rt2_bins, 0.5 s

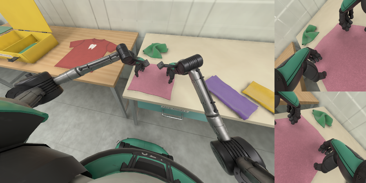R 545 -64 837, 0 0 -100, 99 16 0, 45, tips 15 17 125, 21 77 125, 4 77 125, -13 77 122, -28 79 109. L 558 124 831, 0 0 -100, -95 30 0, 45, tips 15 -17 124, 21 -77 125, 4 -77 125, -12 -77 122, -28 -79 109. Base. Head 14 49. Camera 136 19 1265, 53 16 -83, 24 -97 -4

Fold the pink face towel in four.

0 129 129 113 128 128 128 134 128 128 128 128 128 128 128 128 128 128 128 128 128 128 128 128 129 113 128 128 128 135 128 128 128 128 128 128 128 128 128 128 128 128 128 128 128 128 128 128 128 128
